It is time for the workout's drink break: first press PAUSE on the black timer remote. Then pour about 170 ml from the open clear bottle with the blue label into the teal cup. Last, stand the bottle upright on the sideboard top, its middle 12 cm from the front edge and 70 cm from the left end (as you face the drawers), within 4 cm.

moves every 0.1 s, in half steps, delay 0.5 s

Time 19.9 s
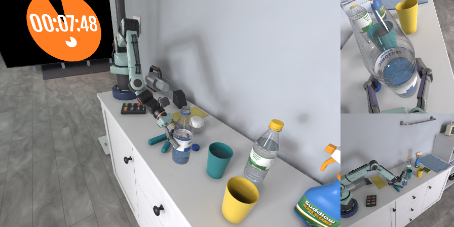C532 R514592360568547443436500423066e463517426

R484490514
R466476527
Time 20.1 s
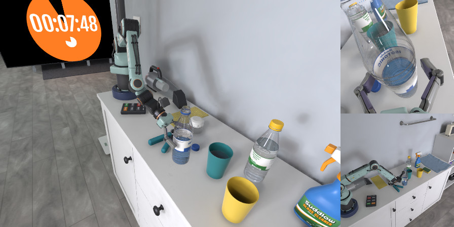C532 R514592360568547443436500423092e463517426

R447460541e468440515
R437446551
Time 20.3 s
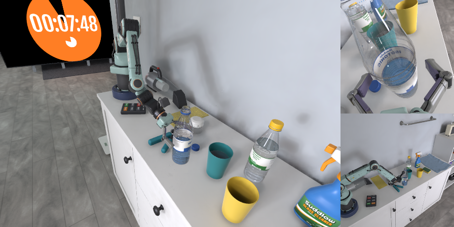C532 R514592360568547443436500423092e463517426

R433432555
R433422553
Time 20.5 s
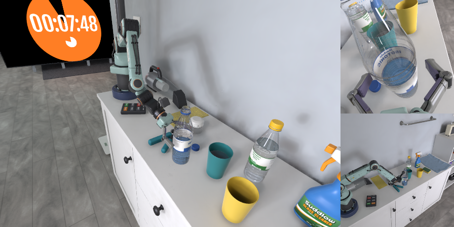C532 R514592360568547443436500423092e463516426

R439418547
R449418541
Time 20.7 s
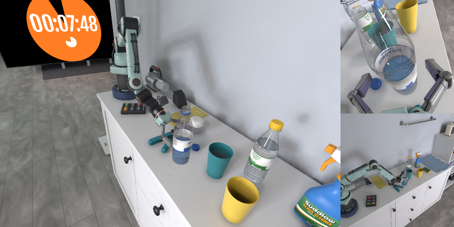C532 R510590362568547443436500423092e461512428

R459428533
R472440526
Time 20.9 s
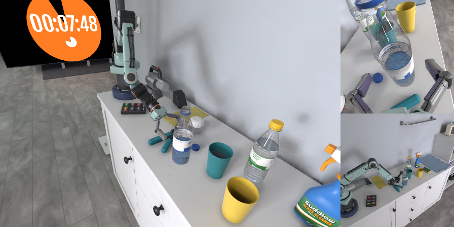C532 R505585367568547443436500423092e457505430

R484464514
R492482506
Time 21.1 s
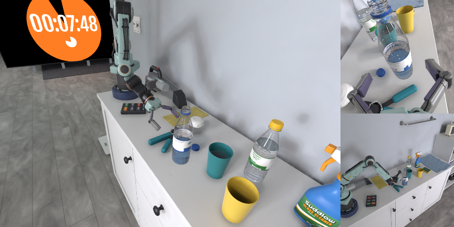C532 R500578371567547443436500423092e454498434

hold
hold
